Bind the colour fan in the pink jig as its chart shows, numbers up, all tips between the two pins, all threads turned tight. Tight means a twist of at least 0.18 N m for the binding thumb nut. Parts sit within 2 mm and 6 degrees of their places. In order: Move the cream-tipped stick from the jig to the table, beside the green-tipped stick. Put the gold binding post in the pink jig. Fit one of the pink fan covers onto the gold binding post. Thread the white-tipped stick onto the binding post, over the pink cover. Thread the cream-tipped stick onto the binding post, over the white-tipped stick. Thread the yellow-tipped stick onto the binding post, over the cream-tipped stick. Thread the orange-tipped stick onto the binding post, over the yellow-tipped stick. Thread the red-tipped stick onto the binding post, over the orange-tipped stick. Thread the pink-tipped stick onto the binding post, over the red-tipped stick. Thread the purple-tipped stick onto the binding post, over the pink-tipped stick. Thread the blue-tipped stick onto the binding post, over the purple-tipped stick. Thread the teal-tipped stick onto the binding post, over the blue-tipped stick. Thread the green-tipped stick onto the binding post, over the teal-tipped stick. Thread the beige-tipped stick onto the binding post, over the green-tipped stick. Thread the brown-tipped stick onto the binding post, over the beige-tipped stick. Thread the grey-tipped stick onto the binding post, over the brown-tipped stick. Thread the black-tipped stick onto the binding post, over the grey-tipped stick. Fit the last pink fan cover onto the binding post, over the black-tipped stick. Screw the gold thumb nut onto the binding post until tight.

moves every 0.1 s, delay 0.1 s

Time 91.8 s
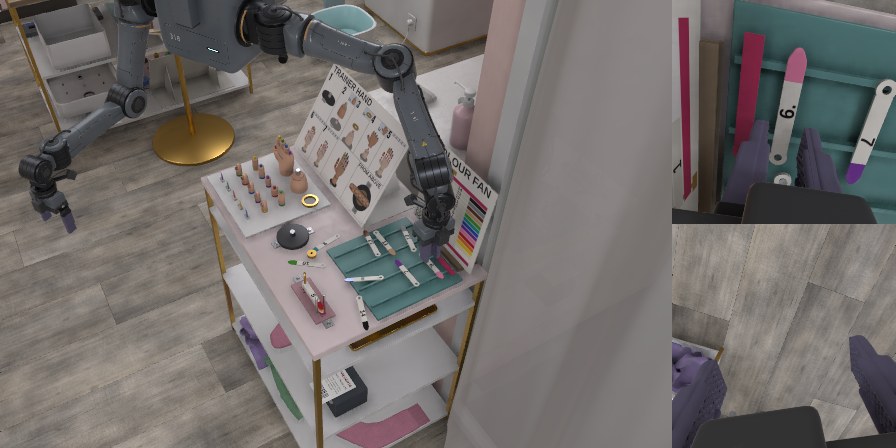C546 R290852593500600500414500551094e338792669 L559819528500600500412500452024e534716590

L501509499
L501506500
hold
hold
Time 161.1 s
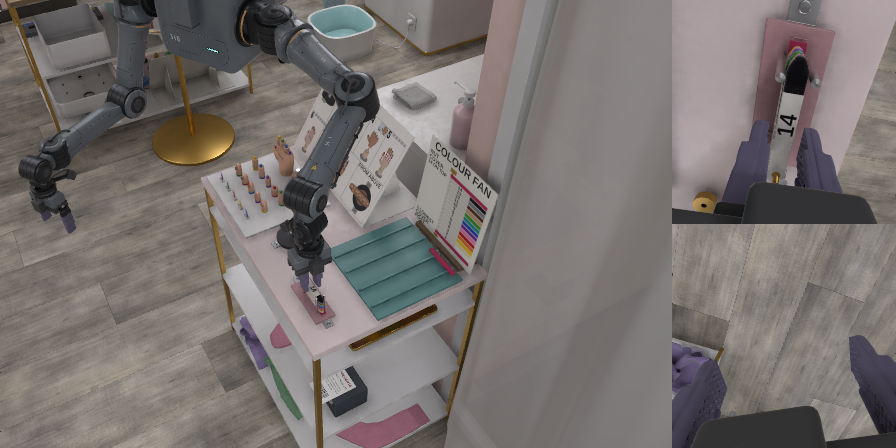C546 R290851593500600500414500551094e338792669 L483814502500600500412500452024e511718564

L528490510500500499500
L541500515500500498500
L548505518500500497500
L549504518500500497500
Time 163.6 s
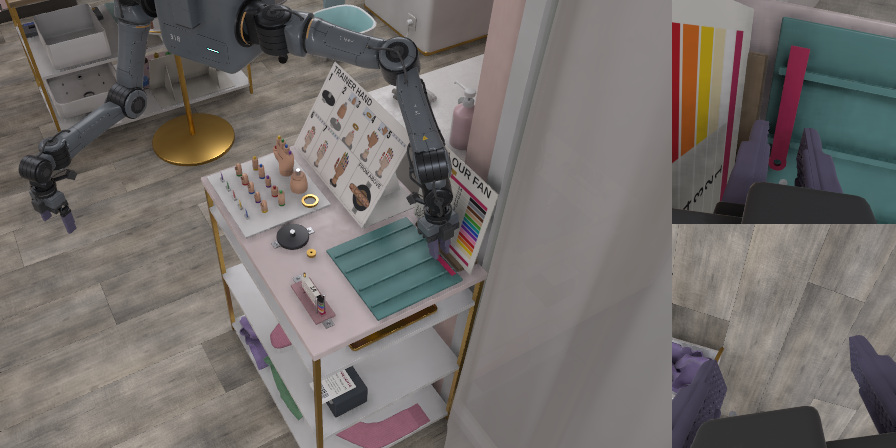C546 R290852593500600500414500551094e338792669 L566819531514599497413511452024e537715595

L501509499
L501505500
L501503500
L500501500
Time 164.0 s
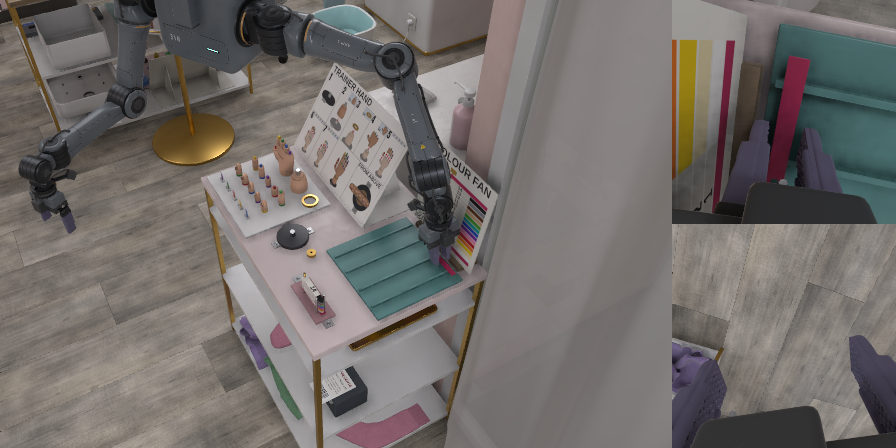C546 R290852593500600500414500551094e338792669 L567823530513599497413510452024e536716592

hold
L500500500501500500476
hold
hold
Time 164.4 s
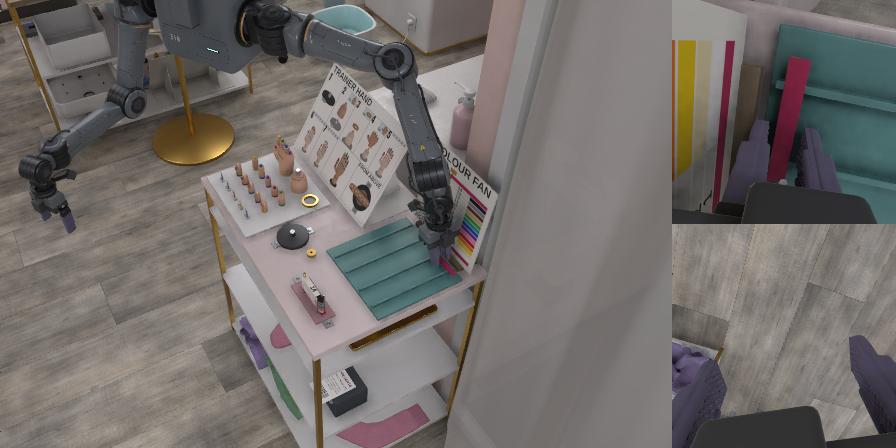C546 R290852593500600500414500551094e338792669 L567824530514599498413511452024e535716591

hold
hold
hold
hold
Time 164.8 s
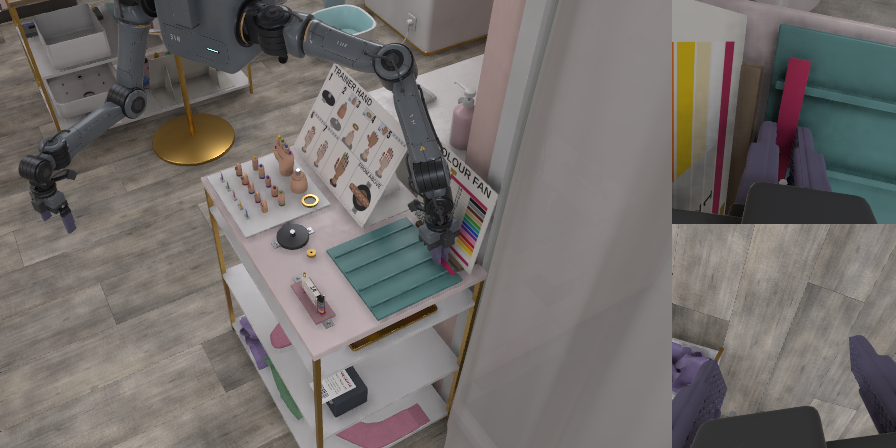C546 R290852593500600500414500551094e338792669 L567824530514599498413511452013e535716591

hold
L492493497
L483488494
L472489490
L463493487
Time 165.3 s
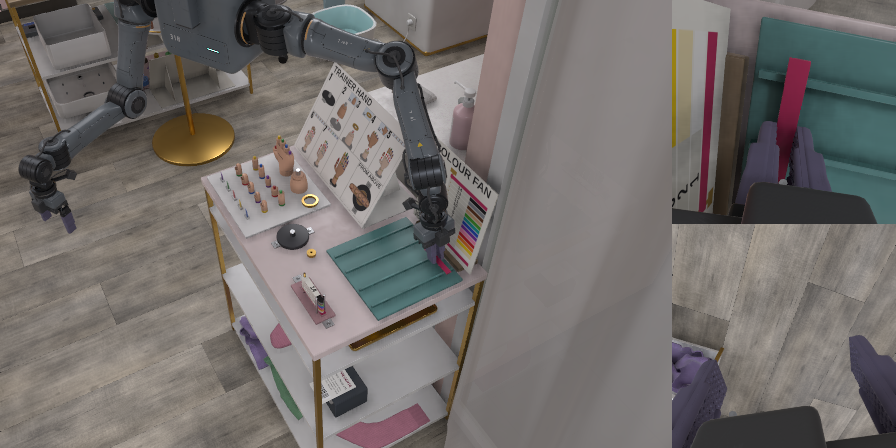C546 R290852593500600500414500551094e338792669 L562820529514599498413511452013e536715592

L459494486
L459494486
L460494486
L459494486
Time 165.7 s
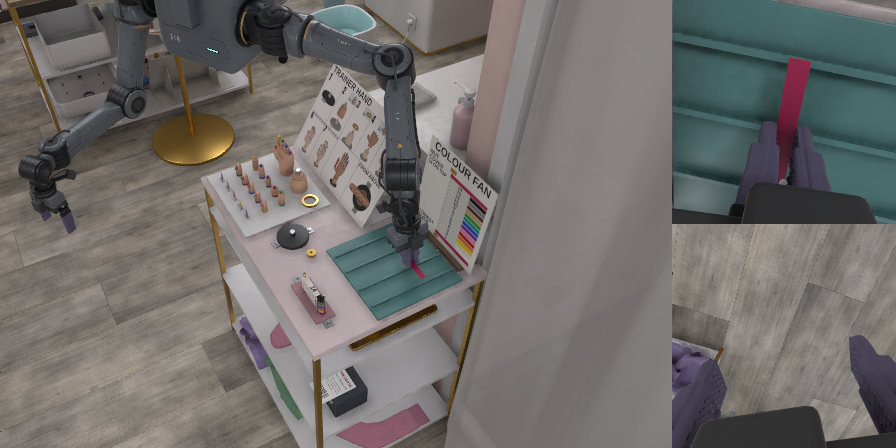C546 R290852593500600500414500551094e338792669 L544817522514599498413511452013e534715590

L459495486
L459495486
L459494486
L460494486
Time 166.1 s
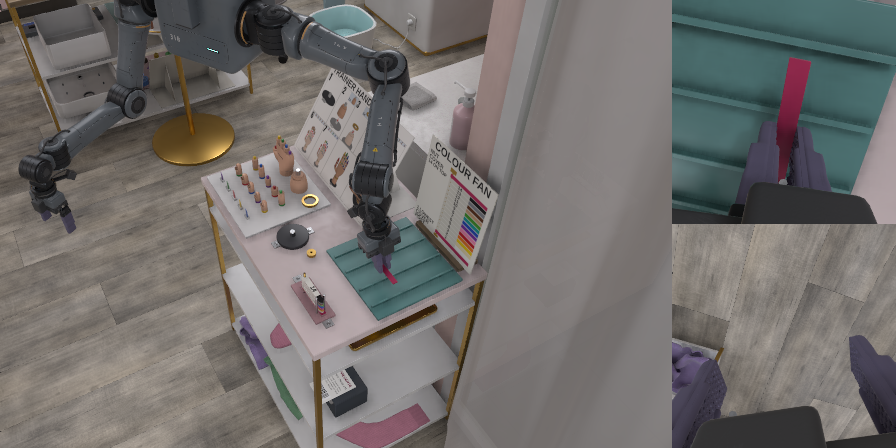C546 R290852593500600500414500551094e338792669 L526815516514599498413511452013e530716583

L460494486
L460494486e484499481
L460494486e481497480
L459494485
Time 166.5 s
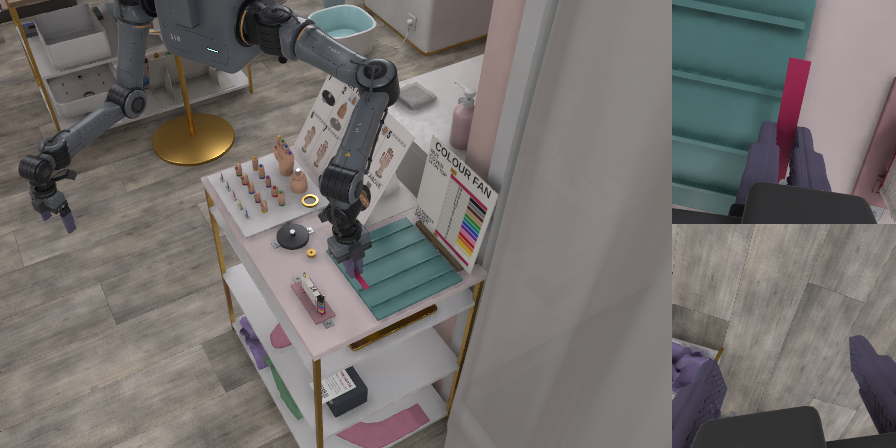C546 R290851593500600500414500551094e338792669 L508812509514599498413511452013e524717575

L460494486
L462495487
L469496490
L478497493
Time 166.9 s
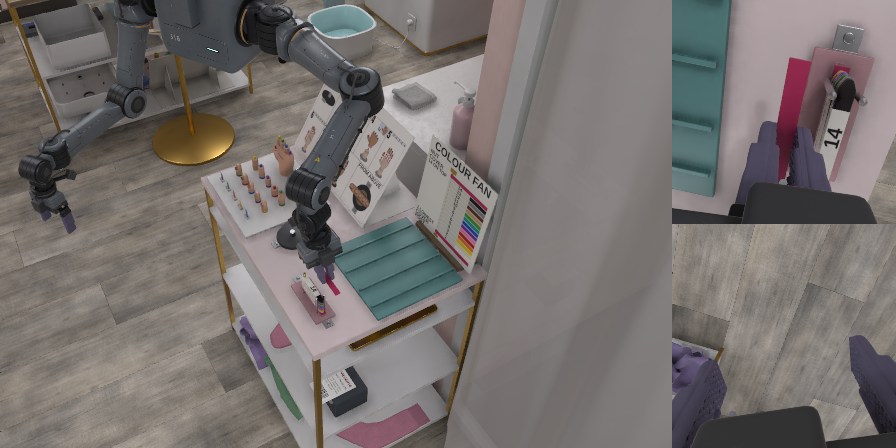C546 R290852593500600500414500551094e338792669 L490810503514599498413511452013e514716566

L489498496
hold
hold
hold
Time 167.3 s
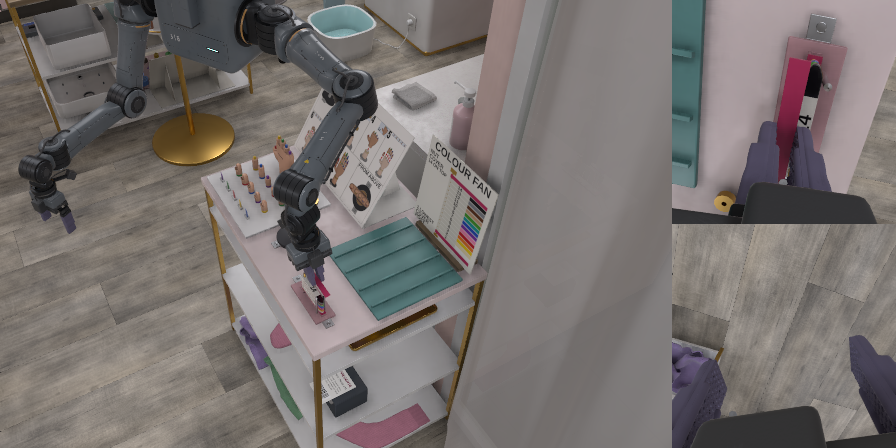C546 R290852593500600500414500551094e338792669 L486809502514599498413511452013e510716563

hold
L494501497499500501500
L490502495499500502500
L493502496
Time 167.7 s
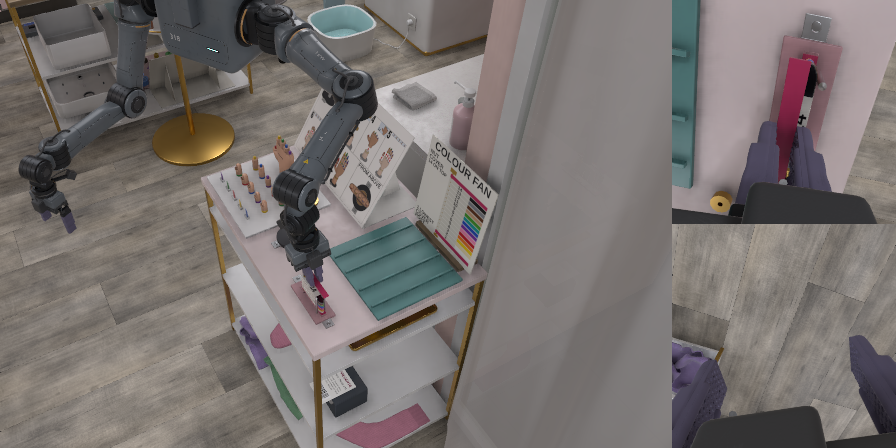C546 R290852593500600500414500551094e338792669 L485809501512599497413510452013e510717563

L497503498
L499504500
L500505500
L500507500
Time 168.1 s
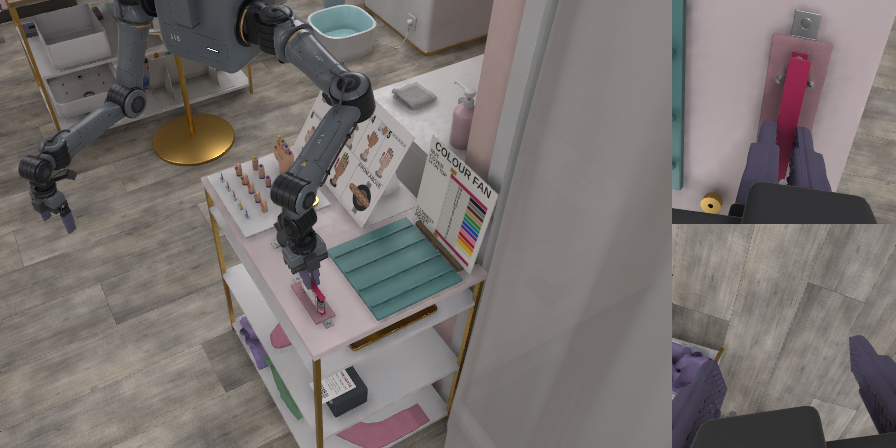C546 R290852593500600500414500551094e338792669 L483811500512599497413509452013e508717562

L500507500500500500511
L500505500
hold
hold
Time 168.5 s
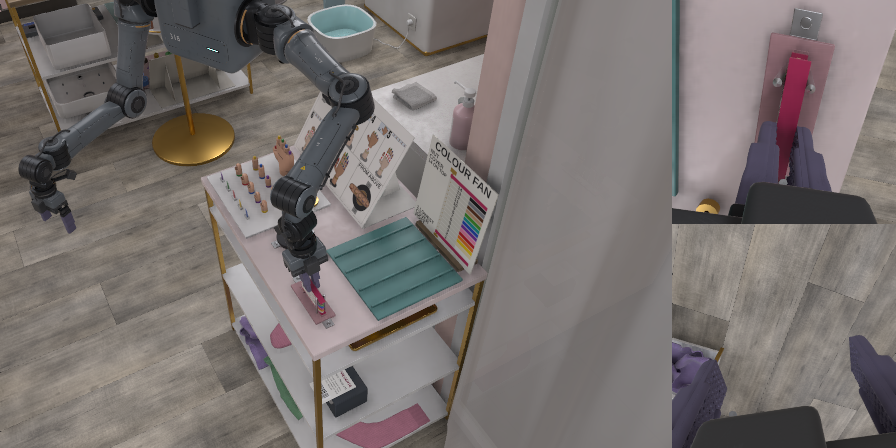C546 R290852593500600500414500551094e338792669 L483813500512599497413509452018e508718561

hold
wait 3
L500489502500500500514
L501479506
L501482520501499502500
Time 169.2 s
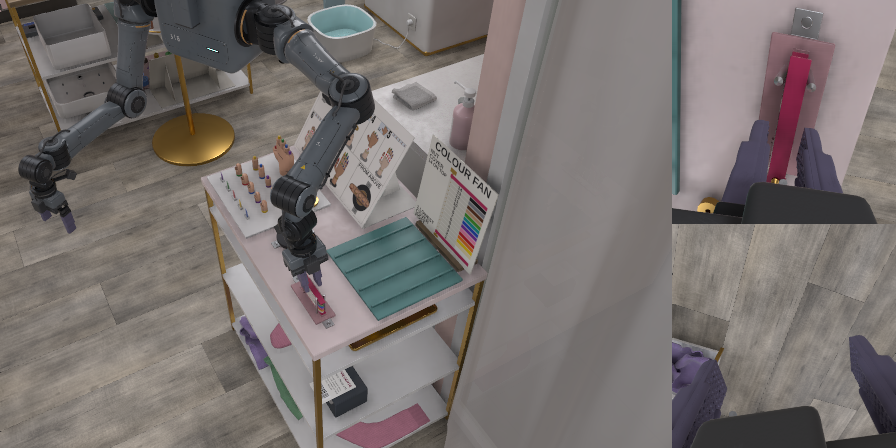C546 R290852593500600500414500551094e338792669 L483811500512599497413509452024e508718562

L500490536501499504500
L501498545501500504500
L501503548502500505500
L500506548502500505500
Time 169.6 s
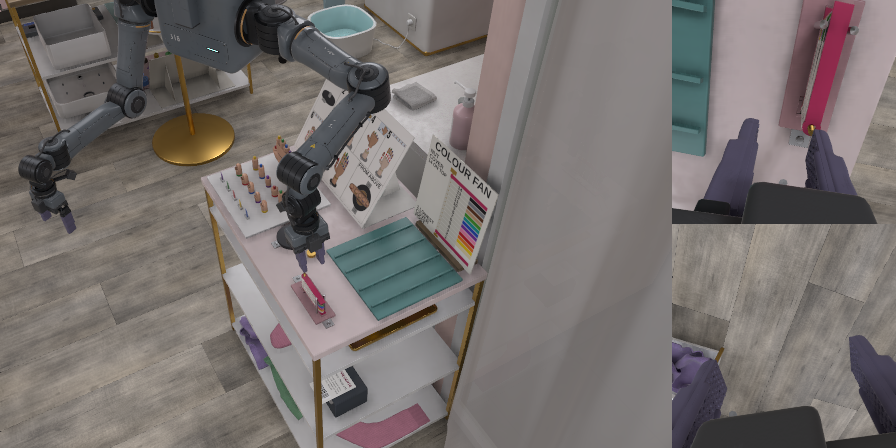C546 R290852593500600500414500551094e338792669 L483806514508600498413506451038e520716571

L500509546501500504500
L500517535501500504500
L500523524
L500523512
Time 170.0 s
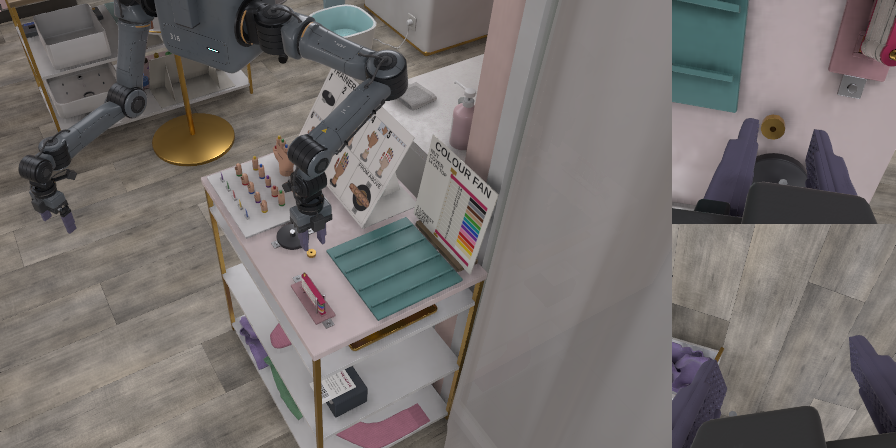C546 R290852593500600500414500551094e338792669 L483811533501600499413501451038e530715582

L500519503
L500511501
L500503500500500501500
hold
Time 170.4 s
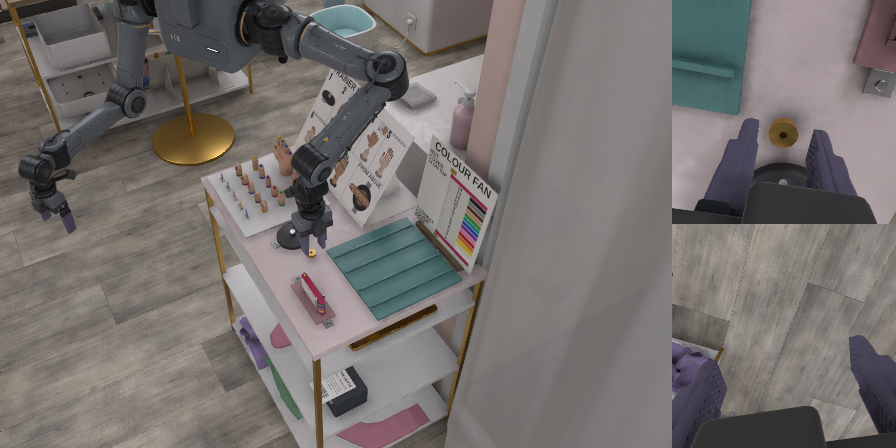C546 R290851593500600500414500551094e338792669 L483819536500600500413500451038e530716582

hold
L497507503
L495515506
L496517505
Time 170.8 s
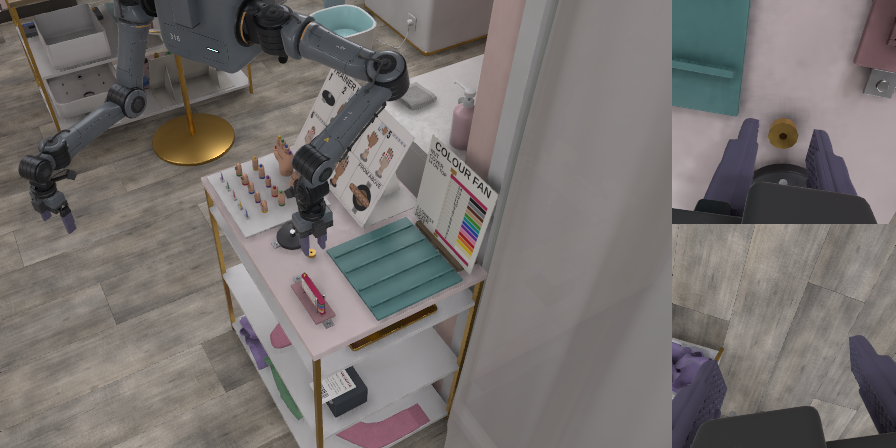C546 R290852593500600500414500551094e338792669 L483820537500600500413500451038e530716582

L498515502
L500510501
L500505500
hold
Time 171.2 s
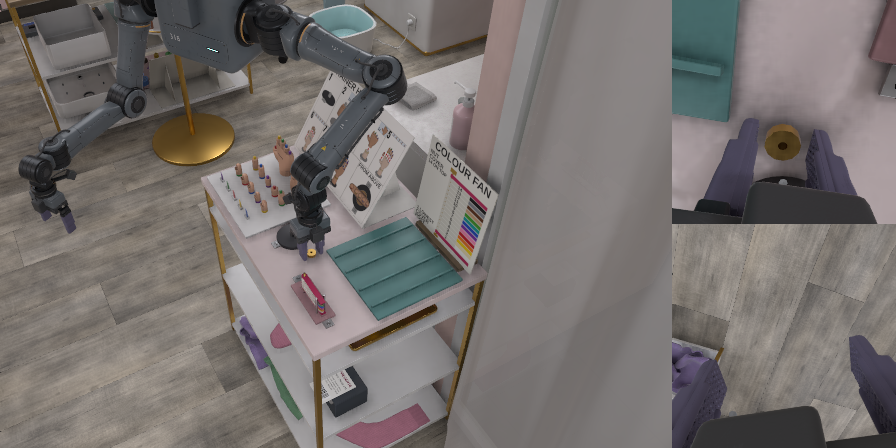C546 R290852593500600500414500551094e338792669 L482826538500600500413500451038e528718580

L500501500
L500500500500500500462
hold
hold
hold
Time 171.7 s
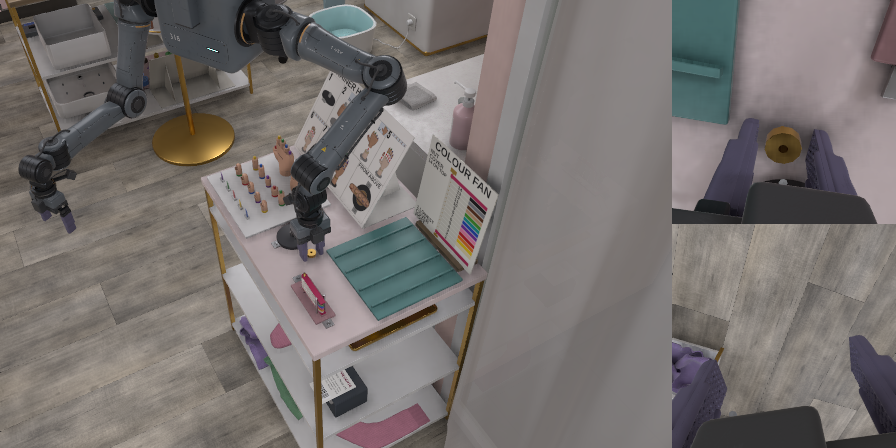C546 R290852593500600500414500551094e338792669 L482827538500600500413500451038e528718580

hold
hold
hold
hold
L500490500
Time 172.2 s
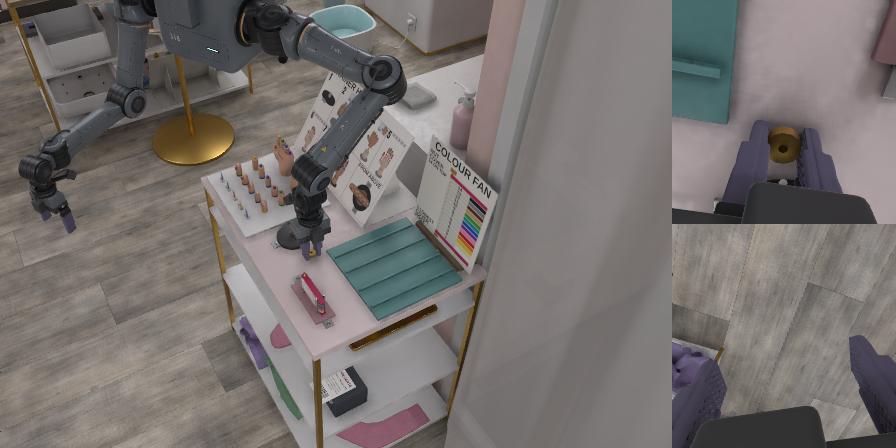C546 R290852593500600500414500551094e338792669 L482827538500600500413500451023e528718580

L500479497
L499472488500503500500
L498470477500505500500
L498474466501507500500
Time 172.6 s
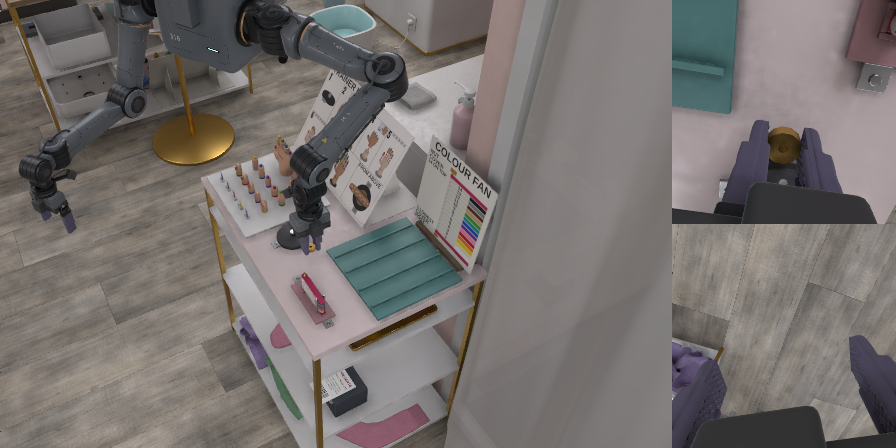C546 R290852593500600500414500551094e338792669 L482817535499600500411499454023e529716582

L497479459501509499500
L497482456500510499500e479497476
Re501501500 L497483457499510500500e477494477
L497486459499509500500
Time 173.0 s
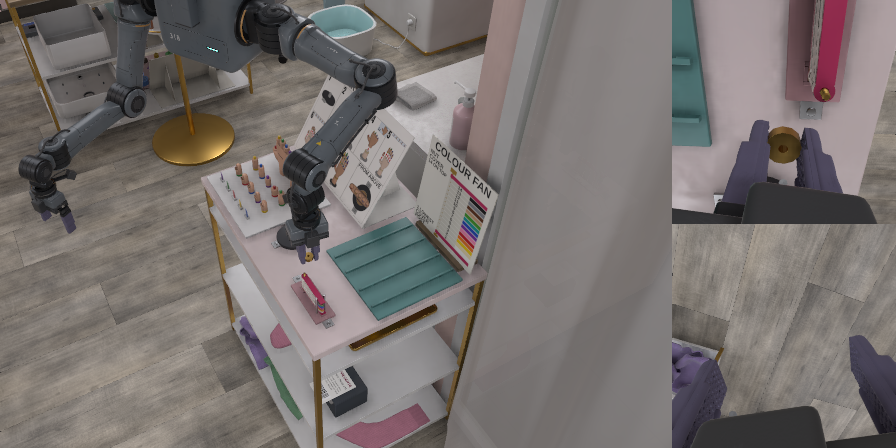C546 R290851593500600500414500551094e338791669 L481808517500600501406500467023e522716574

L498491463500508500500
L498503476500506500500
L499512489
L500510498
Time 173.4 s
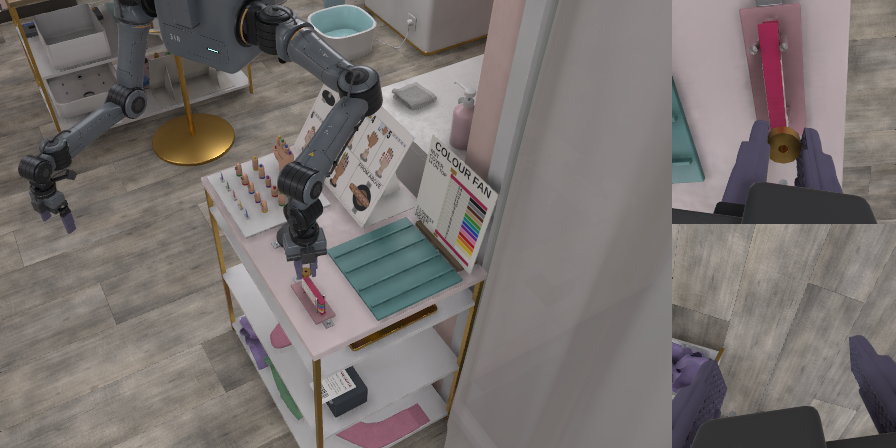C546 R290851592500600500414500551094e338792669 L480806503499600500403500477023e513715565

hold
hold
hold
L499500506
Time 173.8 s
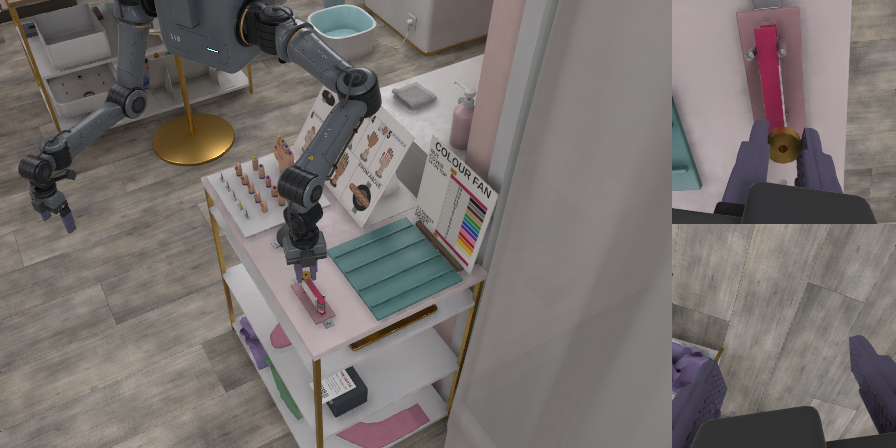C546 R290852593500600500414500551094e338792669 L480808503499600500403499477023e512716564

L498501511
L498501513
L498501511
L498502506
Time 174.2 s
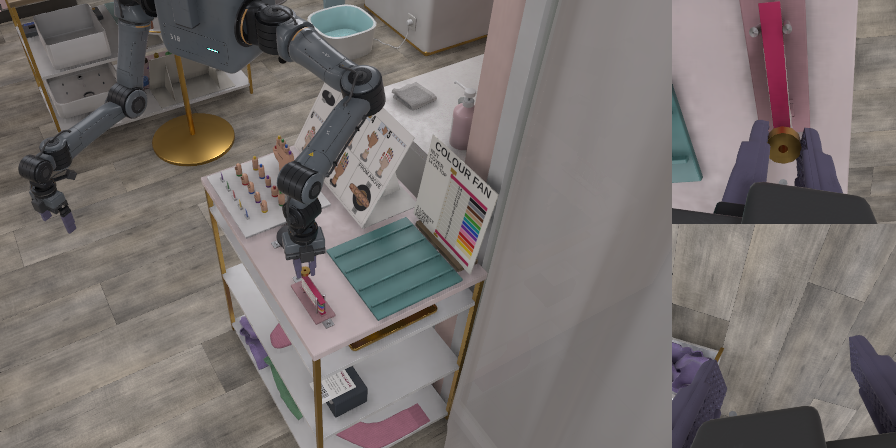C546 R290852593500600500414500551094e338792669 L479808507500600500403500477023e514716566

L499503502
L500503500
L500503500
L500504500
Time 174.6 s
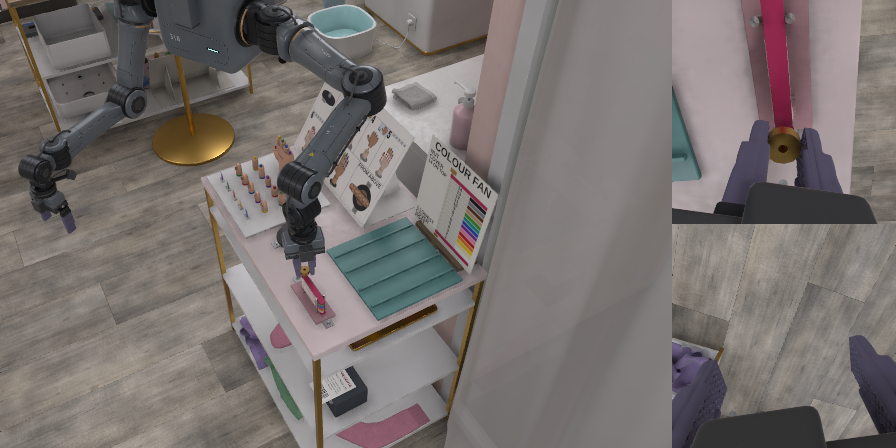C546 R290852593500600500414500551094e338792669 L479810508500600500403500477023e515716567

L500504500500500499500
L500503500
hold
hold
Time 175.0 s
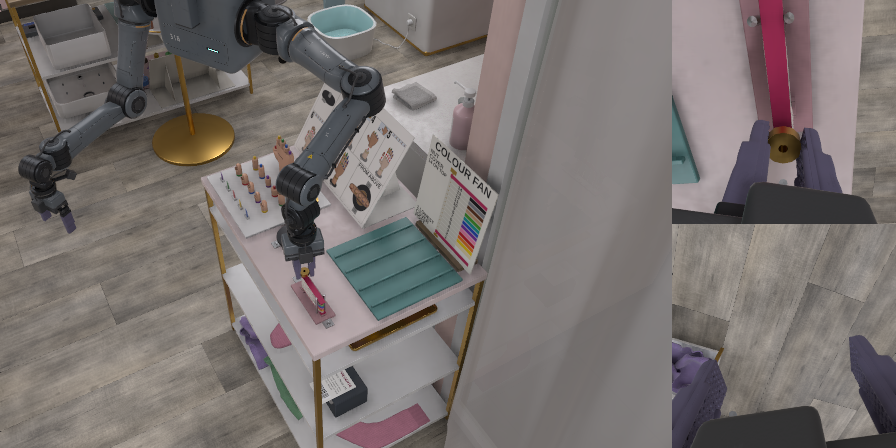C546 R290851593500600500414500551094e338792669 L479811508500600500403500477023e515716566

L500501500500523500500
L500501500500546500500
L500501500500553500500
L500501500500553500500e499496498
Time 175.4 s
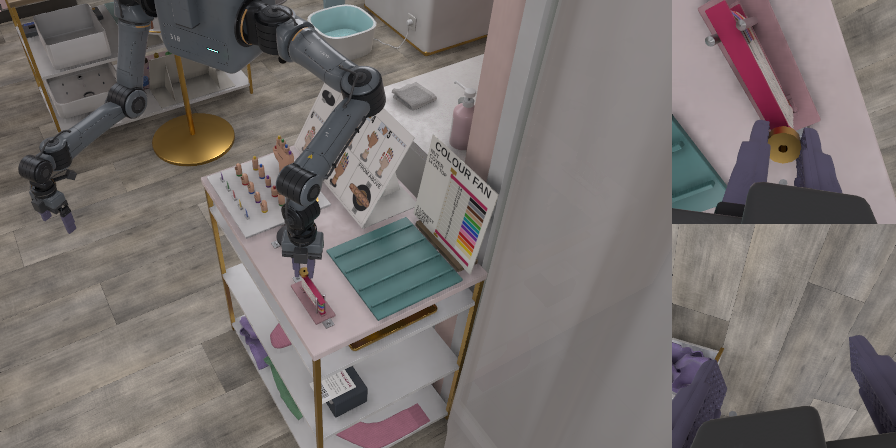C546 R290852593500600500414500551094e338792669 L479811508500600500402500521023e515716566

L500501500500554500500
L500501500500554500500
L500501500500553500500
L500501500500553500500
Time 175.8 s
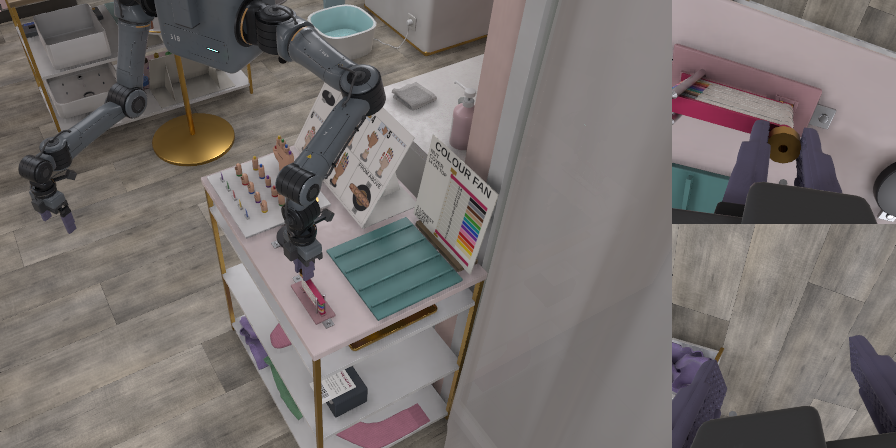C546 R290852593500600500414500551094e338792669 L478811508500600500449500586023e514715566

L500501500500553500500
L501501500500553500500e500496499
L501501500499554500500
L500501500499553500500
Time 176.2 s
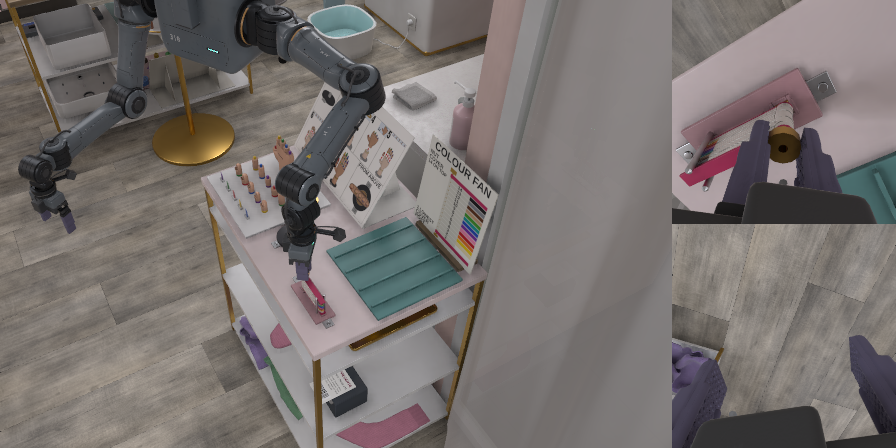C546 R290852593500600500414500551094e338792669 L478811508500600501528499596023e514714566

L500501500500553500500
L500501500500553500500e499496499
L501501500500554500500
L501501500500554500500
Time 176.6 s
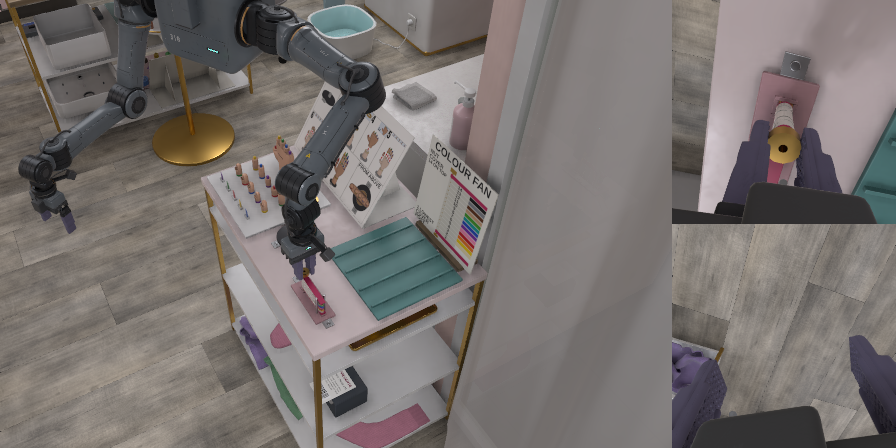C546 R290851593500600500414500551094e338792669 L479811509500600500590500544023e514713566

L500501500500553500500
L500501500499553500500
L500501500499553500500e500495500
L501501500500553500500
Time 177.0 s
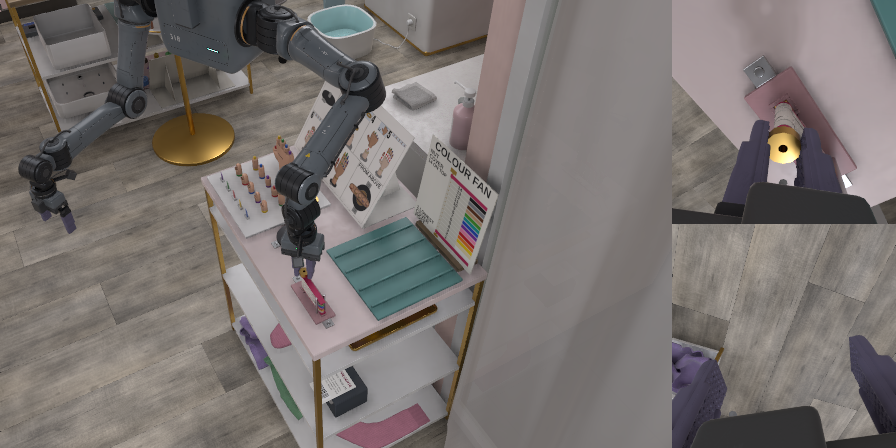C546 R290852593500600500414500551094e338792669 L479811509500600500593500464023e514713566

L500501499500553500500
L500501499500553500500
L500501500500553500500
L500501500499553500500
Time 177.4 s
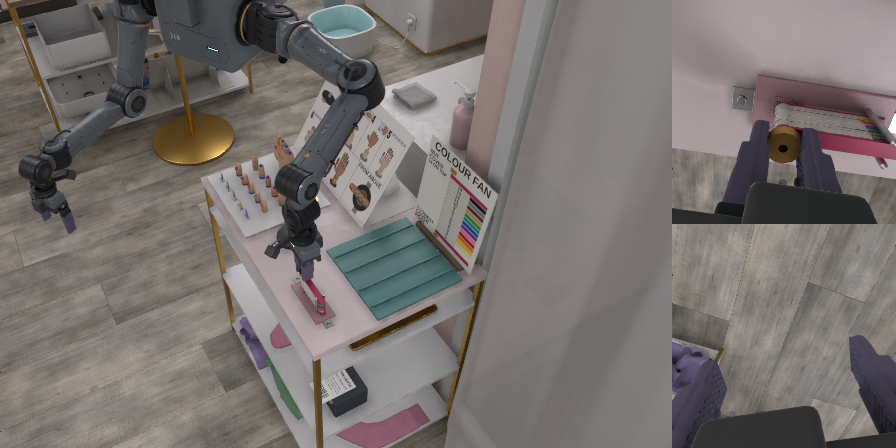C546 R290852593500600500414500551094e338791669 L479811509500600501538501407023e513711565

L500501500500554500500
L500501499500549500500
L500501500500530500500
L500501500500510500500
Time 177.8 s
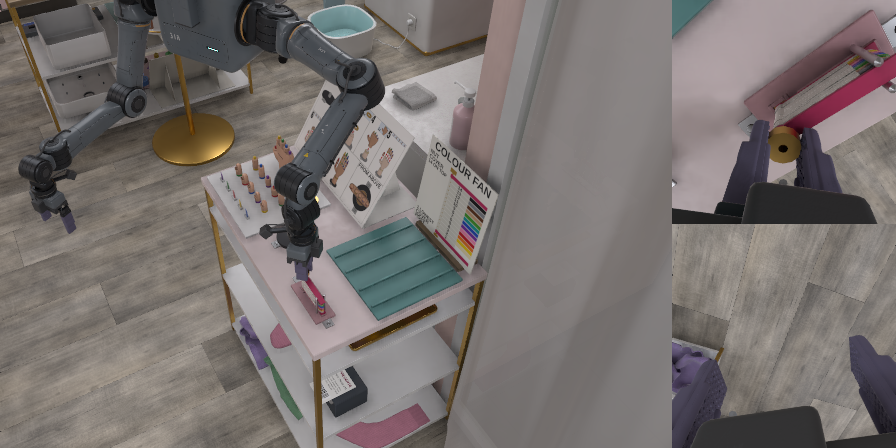C546 R290852593500600500414500551094e338791669 L479811508500600500464500407023e513710565

hold
hold
L500501500499500500511
hold
hold
